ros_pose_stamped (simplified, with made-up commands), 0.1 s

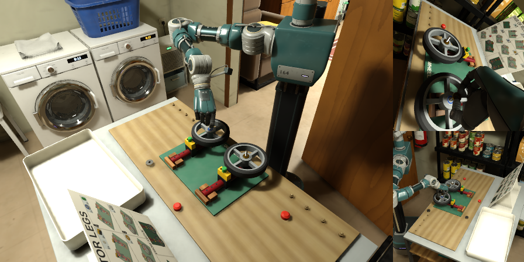R 387 -215 111, 0 0 -100, 82 57 0, 6, tips 18 31 107, 18 60 108, 7 45 62, -10 43 56, -22 42 51. Base. Camera 1060 118 703, -67 -39 -64, -47 88 -5
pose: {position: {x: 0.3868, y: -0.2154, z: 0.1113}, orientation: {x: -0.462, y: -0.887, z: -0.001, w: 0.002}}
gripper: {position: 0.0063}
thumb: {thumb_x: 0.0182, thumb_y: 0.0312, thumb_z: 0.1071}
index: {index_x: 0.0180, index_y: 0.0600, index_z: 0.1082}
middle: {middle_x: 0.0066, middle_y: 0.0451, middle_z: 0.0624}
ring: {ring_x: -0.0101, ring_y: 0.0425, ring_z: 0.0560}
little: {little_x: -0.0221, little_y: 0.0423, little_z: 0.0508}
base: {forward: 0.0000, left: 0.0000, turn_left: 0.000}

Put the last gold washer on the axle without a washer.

pose: {position: {x: 0.3862, y: -0.2151, z: 0.1065}, orientation: {x: -0.462, y: -0.887, z: -0.001, w: 0.002}}
gripper: {position: 0.0000}
thumb: {thumb_x: 0.0179, thumb_y: 0.0356, thumb_z: 0.1037}
index: {index_x: 0.0197, index_y: 0.0521, index_z: 0.1042}
middle: {middle_x: 0.0066, middle_y: 0.0447, middle_z: 0.0626}
ring: {ring_x: -0.0106, ring_y: 0.0421, ring_z: 0.0566}
little: {little_x: -0.0218, little_y: 0.0423, little_z: 0.0507}
